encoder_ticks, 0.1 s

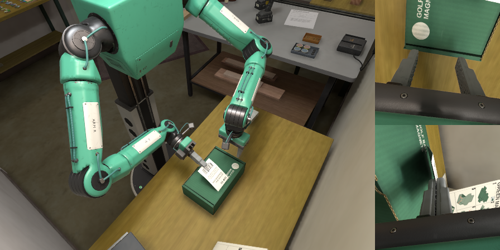R joints 40 38 -109 116 -39 -90 20, 443 -145 1000, 93 -3 -37, 37 0 93, 0. L joints 55 15 -84 91 56 -87 -15, 504 -24 1007, 0 0 -100, -100 1 0, 55. Torso joints 908. Base. Camera 758 -548 1843, -45 48 -76, 79 61 -8
2502,2483,812,3370,1609,1021,2271,0,2675,2214,1091,3086,2690,1058,1880,55,908,0,0,2048

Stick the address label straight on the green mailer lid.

2482,2473,809,3335,1591,1032,2292,0,2674,2187,1089,3062,2687,1057,1884,51,908,0,0,2048
